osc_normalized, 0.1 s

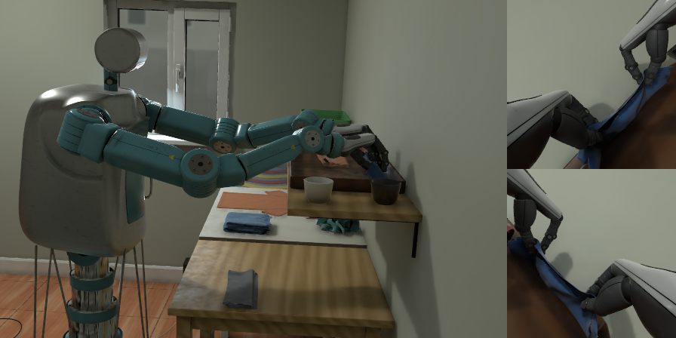R 793 -83 395, 64 22 -74, 70 23 67, 0, tips 14 37 126, 18 50 125, 5 50 127. L 794 67 395, 63 -22 -74, -70 24 -67, 0, tips 14 -35 125, 23 -47 125, 4 -47 126. Base. Camera 555 -1685 710, -5 98 -21, 100 6 4

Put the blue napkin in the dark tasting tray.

[-0.016, 0.000, -0.018, -0.005, 0.000, -0.007, 1.00, 0.000, 0.000, 0.000, 0.000, 0.000, 0.000, 0.000, 0.000, 0.000, -0.015, 0.001, -0.018, -0.001, 0.000, 0.008, 1.00, 0.000, 0.000, 0.000, 0.000, 0.000, 0.000, 0.000, 0.000, 0.000, 0.000, 0.000, 0.000]
